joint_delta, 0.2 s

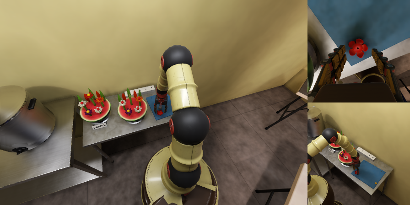R joints 30 23 39 95 1 23 11, 475 -259 65, 1 0 -100, -67 -74 0, 68. Torso joints 299. Camera 37 143 982, 47 -36 -80, -60 -80 0

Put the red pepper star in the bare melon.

R500509502494500495500499
